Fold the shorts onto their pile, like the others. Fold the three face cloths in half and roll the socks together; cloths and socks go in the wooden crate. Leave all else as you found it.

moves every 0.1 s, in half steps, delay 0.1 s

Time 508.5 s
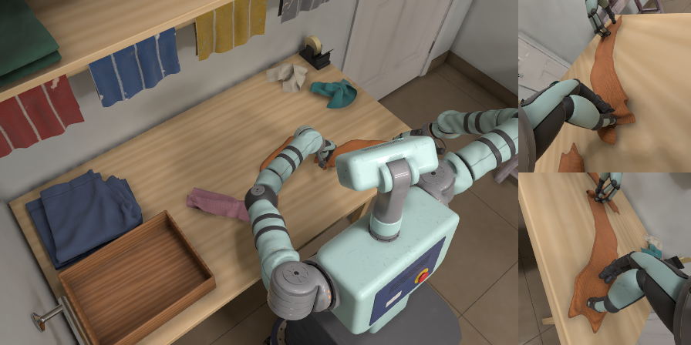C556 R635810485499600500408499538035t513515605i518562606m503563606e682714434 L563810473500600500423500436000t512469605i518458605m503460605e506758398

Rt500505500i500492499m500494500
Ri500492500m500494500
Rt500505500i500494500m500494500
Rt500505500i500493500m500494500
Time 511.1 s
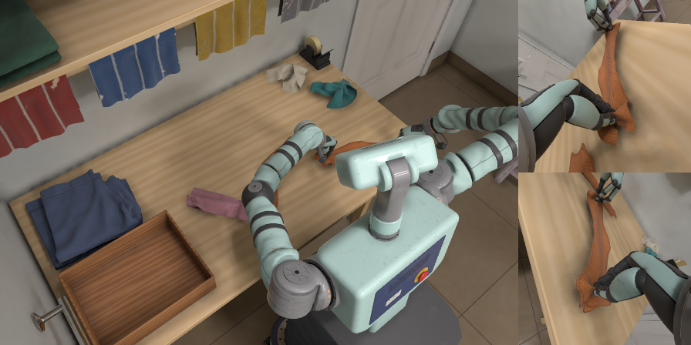C556 R634803485500600500407500537000t512533605i518540605m504540605e682711431 L563803473500600500423500436000t512468605i518458605m503460605e504755399

R481458503500494500500 L494460492500494500500
R471462506500490500500 L486462490500490500500
R459464508500486500500 L473464483500486500500
R448466509500484500500 L461466473500484500500
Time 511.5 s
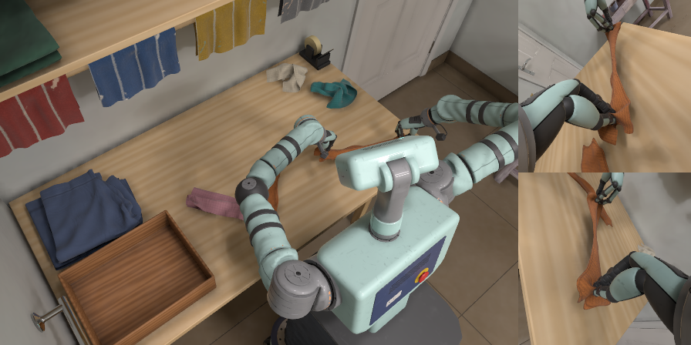C556 R629795487500600500405500532000t512533605i518540605m504540605e683710429 L561795472500600500427500431000t512468605i518459605m503459605e500749399

R438466510501484502500 L451468467500482500500
R431470511501484502500 L445472463499482498500
R427476511500484500500 L442476463499482498500
R427484511500482500500 L445484463498482501500
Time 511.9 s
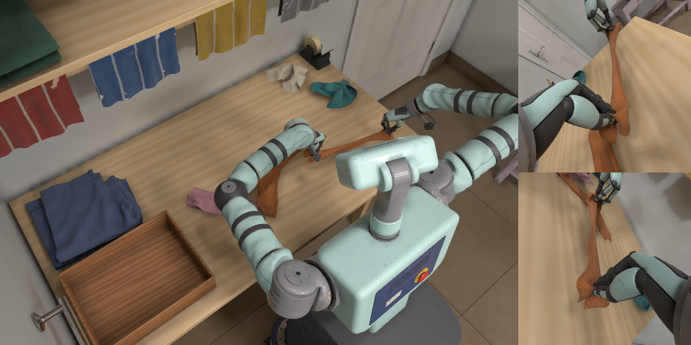C556 R615789490500600500402500520000t512533605i518540605m504540605e679711436 L550789465500600500438501422000t511466604i518459605m503458606e487745393

R428490513500482500500 L448492466498482501500
R428494513501482502500 L452496469498482501500
R429496510501480502500 L454496468500482500500
R429496510503480501500 L454496468500482500500t507467481
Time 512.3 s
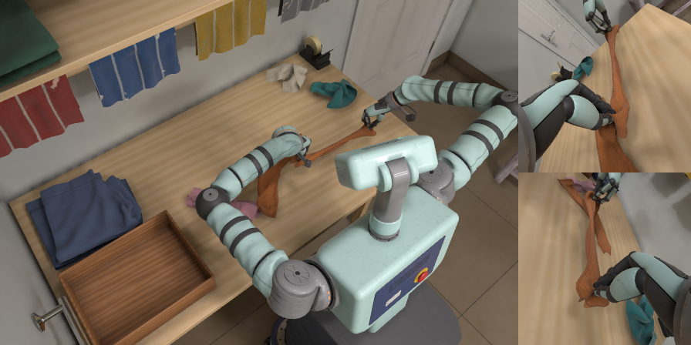C556 R598787493500600500400500505000t512533605i518540605m504540605e672713447 L538787458500600500449500414000t510466604i518460605m503457606e476743386

R426496509502482499500 L454496468500482500500
R426496509500482500500 L455498469498482501500e471488470
R429498510501482502500 L457498470498482501500
R430498509501482502500 L461498473500482500500
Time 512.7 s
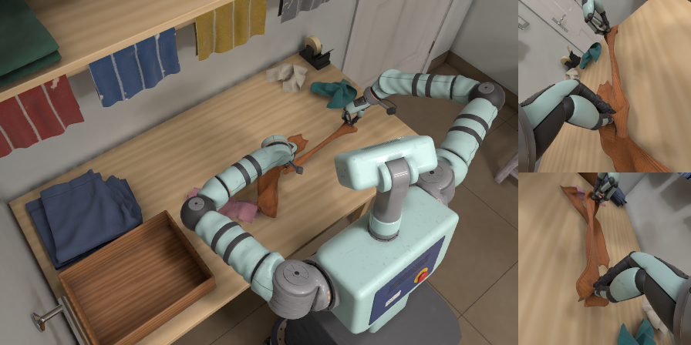C556 R582787496500600500400500490000t512533604i518540605m504541605e661717459 L528787452500600500462500407000t510466604i518460605m503457606e467741378

R431496507503482501500 L462498475500482500500
R433496506502482499500 L465498476498484501500
R437498506500482500500 L467498476498484501500
R439500505501484502500 L469502480500484500500
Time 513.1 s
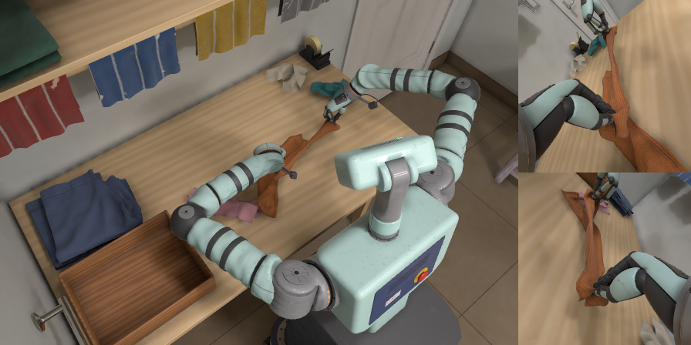C556 R567787498500600500403500476000t511534604i518539604m504541605e648721467 L520787447500600500475500403000t510466604i518460605m503457606e462739372

R442504505503484501500 L475504482500486500500
R445506504502484499500m501488493 L476508483500488500500
R449508502500486500500 L476510483500488500500
R454510502501488502500e448534513 L480510483500488500500
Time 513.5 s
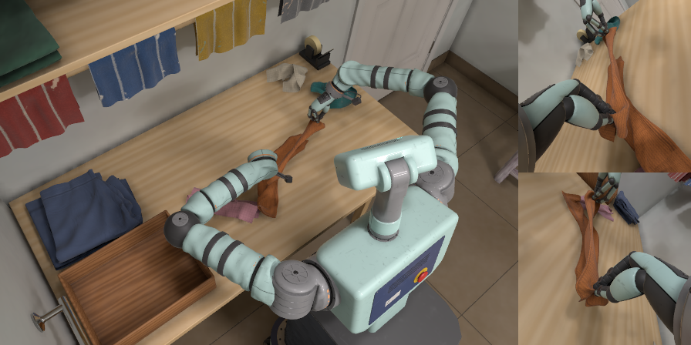C556 R554789500500600500407500464000t511534604i518537604m503541605e635725472 L513789443500600500485500401000t510466604i518461605m503457606e459740367

R458508502503488501500e454540511 L484508486500488500500
R462508502502488499500e453540509 L485508488500490500500
R466508500500490500500e455534505 L486508490500492500500
R479502499e471518501
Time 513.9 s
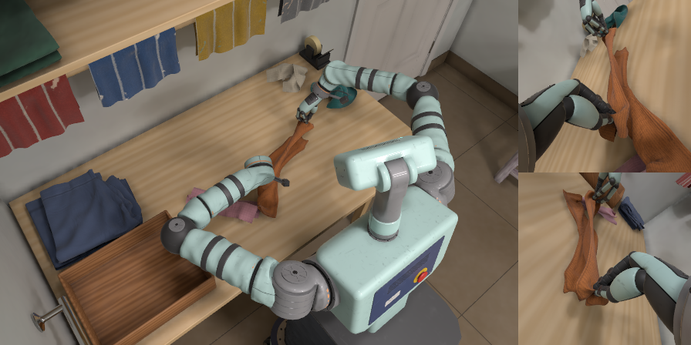C556 R545792501500600500411500455000t511534604i518537604m503541605e625732475 L510792441500600500494500400000t510465604i518461605m502457606e457741364

Re489510501
R503496496503500501500
hold
R499496498
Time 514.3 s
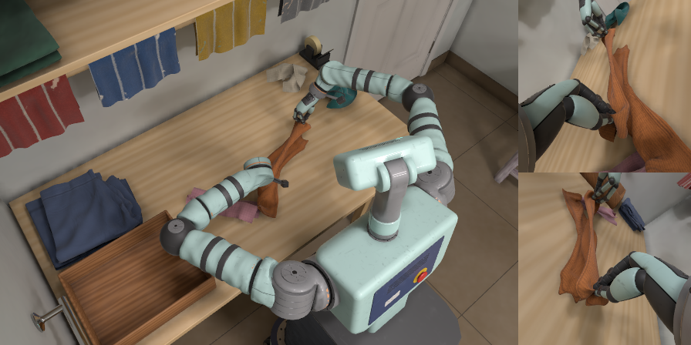C556 R543792501500600500411500454000t511534604i518537604m503541605e623735475 L509792441500600500495500400000t510465604i518461605m502457606e457741363

hold
hold
hold
hold
R492492502 L492494502500498500500
